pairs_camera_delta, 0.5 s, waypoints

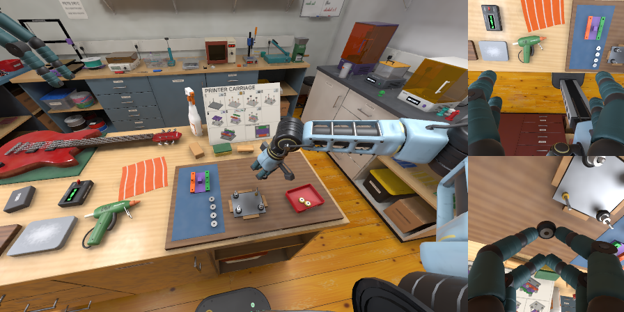R 105 56 585, -16 50 85, -83 41 -39, 18, tips 18 -16 131, 19 18 131, -19 6 128, -19 -7 128. L -372 -134 266, 0 71 71, 98 -12 12, 112, tips 19 66 131, 19 -66 131, -19 -66 131, -19 66 131. Base. Head -10 45. Camera 1446, 0 -70 -71

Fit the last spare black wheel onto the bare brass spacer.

R: position x=-30 y=+25 z=+1 rotation rx=-0.2 ry=-0.5 rz=+0.2 grip=-15 thumb thumb_x=+0 thumb_y=+4 thumb_z=-1 index index_x=+0 index_y=-7 index_z=-2 middle middle_x=+0 middle_y=+3 middle_z=+1 ring ring_x=+0 ring_y=-3 ring_z=+1 | L: position x=+0 y=+0 z=+0 rotation rx=+0.1 ry=+0.0 rz=+0.0
